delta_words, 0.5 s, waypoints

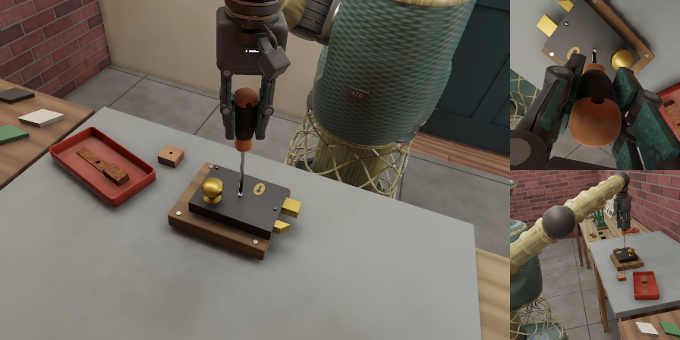R 11 317 422, 0 100 -1, -100 0 -8, 30. Camera 540, 6 70 71, 100 -8 0

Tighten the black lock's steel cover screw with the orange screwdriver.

R left 1 down 9 cw 34 close 30
